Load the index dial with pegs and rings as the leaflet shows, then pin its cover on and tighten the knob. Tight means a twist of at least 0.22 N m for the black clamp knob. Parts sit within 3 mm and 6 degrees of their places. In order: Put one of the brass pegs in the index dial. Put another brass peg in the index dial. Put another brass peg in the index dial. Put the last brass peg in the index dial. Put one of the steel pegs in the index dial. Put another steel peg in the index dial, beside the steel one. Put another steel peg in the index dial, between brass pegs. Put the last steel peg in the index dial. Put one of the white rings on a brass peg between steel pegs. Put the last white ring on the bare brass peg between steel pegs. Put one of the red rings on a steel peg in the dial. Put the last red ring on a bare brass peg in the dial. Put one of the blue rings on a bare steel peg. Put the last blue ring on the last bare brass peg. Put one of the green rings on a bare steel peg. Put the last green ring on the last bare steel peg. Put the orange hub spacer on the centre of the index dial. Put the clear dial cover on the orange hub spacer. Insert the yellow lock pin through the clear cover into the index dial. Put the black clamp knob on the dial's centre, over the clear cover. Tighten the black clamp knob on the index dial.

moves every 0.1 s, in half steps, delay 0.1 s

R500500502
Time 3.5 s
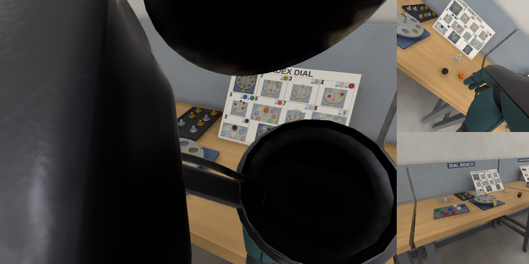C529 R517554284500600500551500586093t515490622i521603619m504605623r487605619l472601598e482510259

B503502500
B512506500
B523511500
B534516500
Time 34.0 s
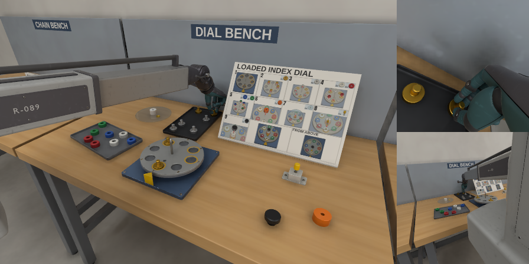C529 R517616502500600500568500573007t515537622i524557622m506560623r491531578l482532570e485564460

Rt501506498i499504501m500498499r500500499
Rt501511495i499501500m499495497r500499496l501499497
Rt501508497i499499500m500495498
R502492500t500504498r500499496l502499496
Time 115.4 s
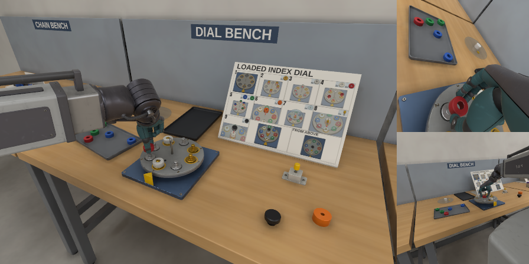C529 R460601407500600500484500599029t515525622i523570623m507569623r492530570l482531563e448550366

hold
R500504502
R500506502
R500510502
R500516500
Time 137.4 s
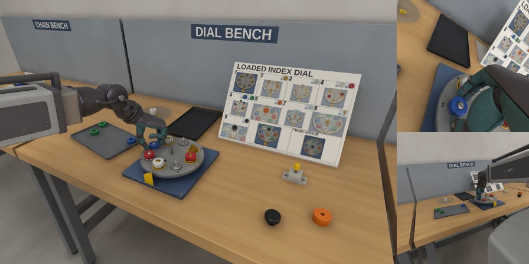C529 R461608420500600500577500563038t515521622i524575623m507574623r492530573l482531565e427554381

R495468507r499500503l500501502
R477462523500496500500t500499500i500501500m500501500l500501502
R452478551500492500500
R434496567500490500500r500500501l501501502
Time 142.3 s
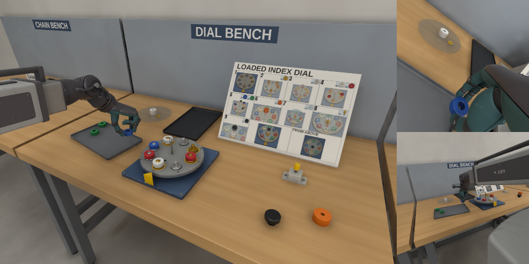C529 R434607444500600500569500573029t515525622i524569622m506570622r492529568l483531560e406555399

R570464468r500500497l501500500
R589470462m500496499
R594476459t501505499m500497499r500500497
R596480457t501503499i500498499m500498499r500500499l500500502
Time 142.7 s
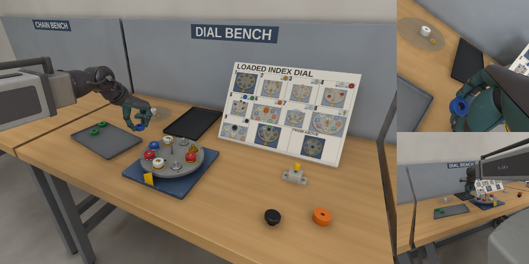C529 R449599437500600500569500573028t515526622i524569623m506569623r492529567l483531559e417548394

R596484457t501502499r500501501l500500504
R596488457i500499500m500499500r500501502l500500505
R598490457t500506499i499498500m500498500
R598494455t500507499i499497500r500500499l501500501
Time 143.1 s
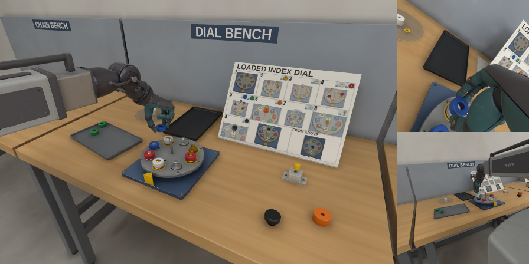C529 R470596428500600500568500573029t515525622i524569623m506570623r492530570l483531562e435545388

R596498457t500507499i499496500m500496499r500499497l501500499
R589506460r500499496l501500498
R581516463t500505499
R551528476t500503499i500497499m500497499r499500499l500500501
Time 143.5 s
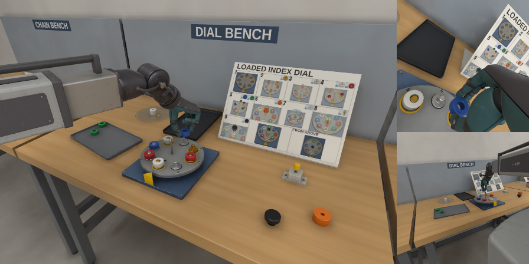C529 R490596419499600500568500573028t515526622i523569623m506569623r492529568l483531560e453545381

R521534490i500498499m500498499r499501501l500500503
R504524498t501502500i500499500r499501503l500501505
Rm500499500r500501503l500501505
R500500502t501505499i500498500m500498500r500500502
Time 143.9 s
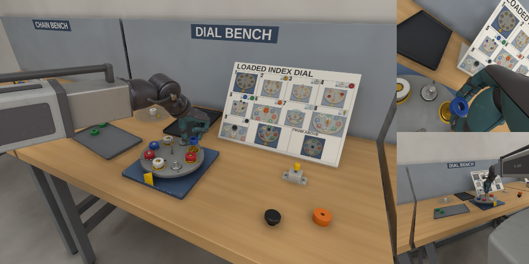C529 R495601416500600500568500573029t515525622i524568623m506569623r492530570l483531562e459550379

R500500502t500504499l501500502
Rt500503499
Rt500502499i499499499m500499499l501500501
R500502502t500502500r500500501l500501502
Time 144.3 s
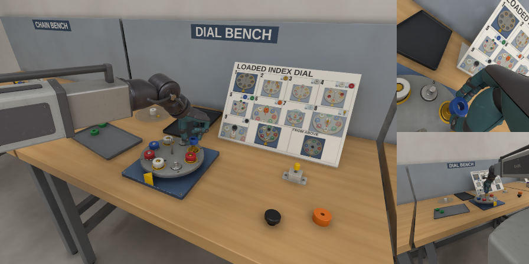C529 R494602416500600500569500573029t515525622i524568623m506569623r492530573l483531565e458550379

R500504502t500502500l500501503
R500508502t500505499i500498500m500498500
R502514502t500508498i500497500m500497499r500500497l501500499
R502518502t500509498i500496500m500496499r500499496l501499496
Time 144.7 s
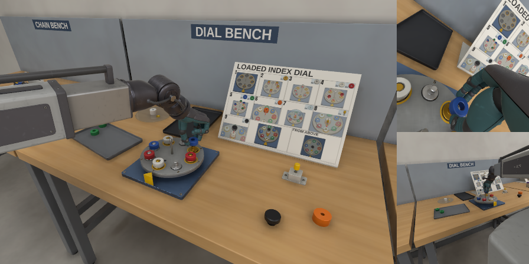C529 R494603416500600500569500573029t515525622i524569623m506569623r492530574l482532567e458551379

R500520500t501507498r500499496
R500518500r500499496l501500497
R500516500t501504499i499497499m500497499
R500512500t500503500i499498500m500498500r500500498l501500500
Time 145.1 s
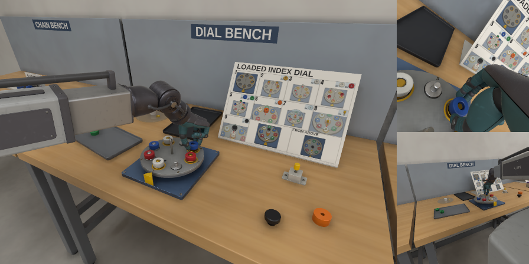C529 R494607416500600500569500573028t515525622i524568623m506569623r492529570l483531562e458554379

Ri500499500r500501500l501500502
R502502502t500504499i500498500r500501501l500500503
Rr499501501
R500502500t500503499i500499499m500499499r499500501l500501503
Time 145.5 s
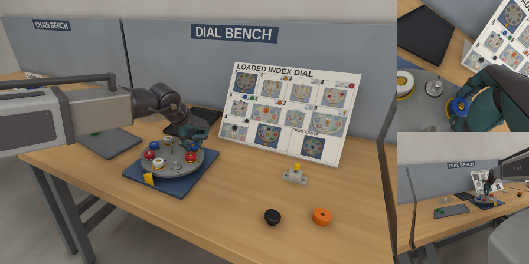C529 R494608417500600500569500573029t515525622i524568623m506569623r492530571l483531563e458555379

R500502500t500502500r499500502
Ri500499500r500500502l501501503
R500502500t500504499i499498500m500498500
R500502500t501508498i499496500m500496500r500500498l501500500
